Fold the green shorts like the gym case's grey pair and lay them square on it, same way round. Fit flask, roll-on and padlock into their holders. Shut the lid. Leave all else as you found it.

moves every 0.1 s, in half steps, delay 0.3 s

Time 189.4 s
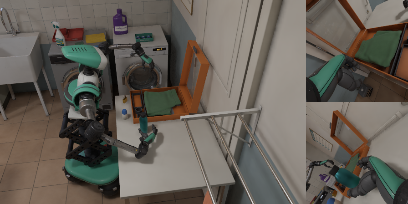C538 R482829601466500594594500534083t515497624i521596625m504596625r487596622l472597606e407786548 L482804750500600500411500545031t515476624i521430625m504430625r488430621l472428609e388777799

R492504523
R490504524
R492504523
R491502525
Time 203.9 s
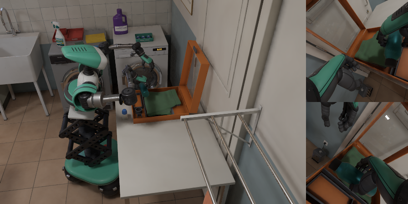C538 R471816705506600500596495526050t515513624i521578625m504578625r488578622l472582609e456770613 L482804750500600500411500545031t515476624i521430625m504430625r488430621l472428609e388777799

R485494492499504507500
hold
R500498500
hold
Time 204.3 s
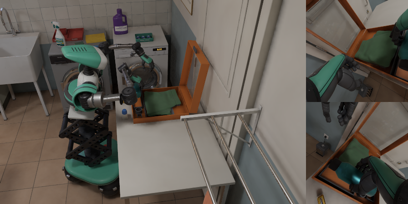C538 R460814702494600499599506515050t515513624i521578625m504578625r488578622l472582609e456770615 L482804750500600500411500545031t515476624i521430625m504430625r488430621l472428609e388777799

hold
R501504502
R501510502
R500518504499500498500
R499526507
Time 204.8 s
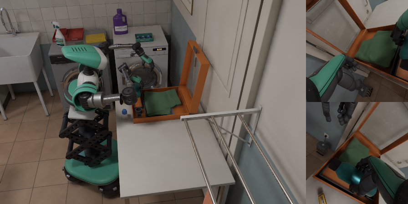C538 R460814702493600499599507515050t515513624i521578625m504578625r488578622l472582609e456770615 L482804750500600500411500545031t515476624i521430625m504430625r488430621l472428609e388777799

R499530507498500496500
R501532506
R500532504501500497500
R499530503501500497500
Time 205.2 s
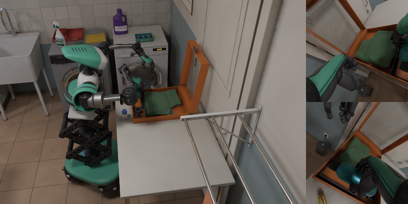C538 R460818703494600498599506515050t515513624i521578625m504578625r488578622l472582609e456772616 L482804750500600500411500545031t515476624i521430625m504430625r488430621l472428609e388777799

R497530499
R497530499
R500532500
R500532500
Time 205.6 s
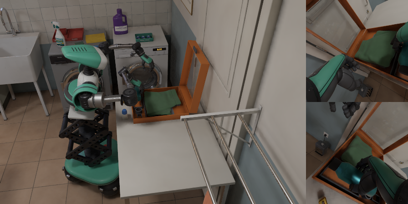C538 R461825704496600498599504515050t515513624i521578625m504578625r488578622l472582609e456775617 L482804750500600500411500545031t515476624i521430625m504430625r488430621l472428609e388777799

R500528500
R499522498
R500512500
hold
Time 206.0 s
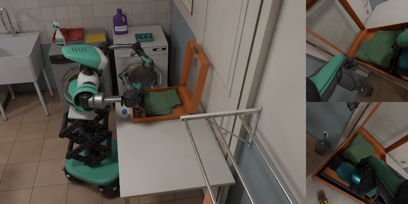C538 R460832704496600498599504515050t515513624i521578625m504578625r488578622l472582609e456779617 L482804750500600500411500545031t515476624i521430625m504430625r488430621l472428609e388777799

hold
hold
R499502498
R499504498t501537490i500481496r500494499l500499500
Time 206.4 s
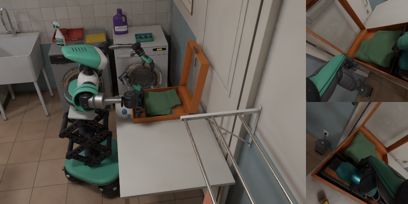C538 R460835704496600498599504515050t515513624i521578625m504578625r488578622l472582609e456780617 L482804750500600500411500545031t515476624i521430625m504430625r488430621l472428609e388777799

R499506498499500498500
R499506498
R500508500e500496504
R500508500
R500506500
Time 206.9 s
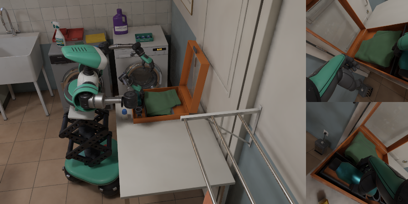C538 R460836703497600498599503515050t515513624i521578625m504578625r488578622l472581609e456781617 L482804750500600500411500545031t515476624i521430625m504430625r488430621l472428609e388777799

R499506498
R500506500
R500506500
R500506500
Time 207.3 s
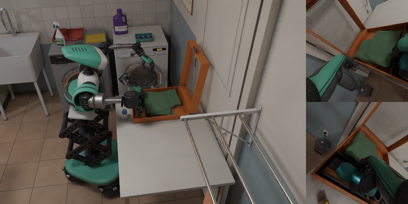C538 R461838704497600498599503515050t515513624i521578625m504578625r487578622l472581609e456781618 L482804750500600500411500545031t515476624i521430625m504430625r488430621l472428609e388777799

R500508500
R500508500
R497508499
R497506499
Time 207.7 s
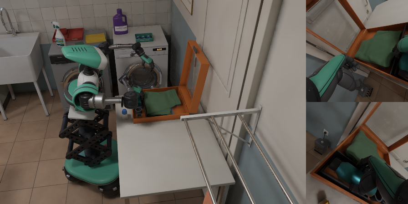C538 R461840704497600498599503515050t515513624i521578625m504578625r487578622l472581609e456781618 L482804750500600500411500545031t515476624i521430625m504430625r488430621l472428609e388777799

R500506500
R500508500
R500498500
hold
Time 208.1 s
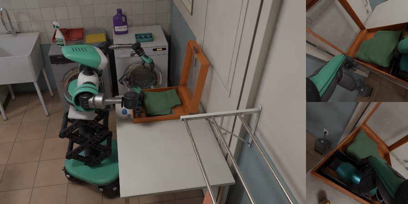C538 R460841704497600498599503515050t515513624i521578625m504578625r487578622l472581609e456782618 L482804750500600500411500545031t515476624i521430625m504430625r488430621l472428609e388777799

hold
hold
hold
hold
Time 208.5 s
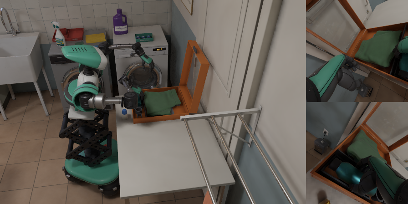C538 R460841704497600498599503515050t515513624i521578625m504578625r487578622l472581609e456782618 L482804750500600500411500545031t515476624i521430625m504430625r488430621l472428609e388777799

R502500499t501530494i500485498m500491498r500495499l500499500
Rt500512499i500494499m500496499r500498500
Rt500499500i500501500m500501500r500501500l500501500
Rm500502500r500502500l500502500
Rt500499500i500502500m500503500r500503500l500503500
Rt500499500i500503500m500504500r500503500l500503500
Rt500496499i500505500m500507500r500504500
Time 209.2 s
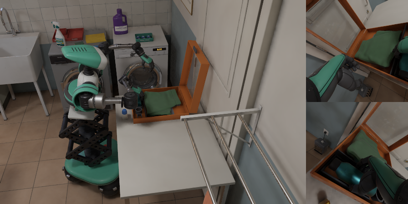C538 R460841704497600498599503515052t516511625i522578625m504578625r487578622l472581609e456782618 L482804750500600500411500545031t515476624i521430625m504430625r488430621l472428609e388777799

Rt499498499i500503500m500508500l500503500
Rt499500500m500508501l500501500
Rt500502500m500509501
Rt500503500m500509501
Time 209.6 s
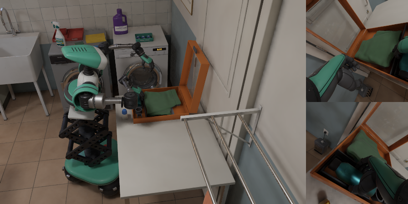C538 R460841703497600498599503515057t516509624i522582625m504579625r487582622l472584609e456782618 L482804750500600500411500545031t515476624i521430625m504430625r488430621l472428609e388777799

Rt500502500m500509501
Rm500510501
R503500501i499500500
R503498501m500511501
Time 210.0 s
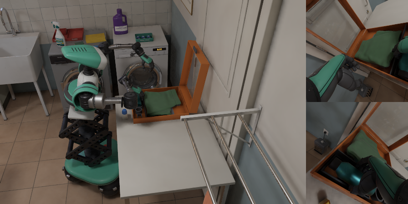C538 R460841703497600498599503515058t515509624i522583625m504581625r487583622l472585609e456782618 L482804750500600500411500545031t515476624i521430625m504430625r488430621l472428609e388777799

R503494501
R503492501
R502486499
R502480499
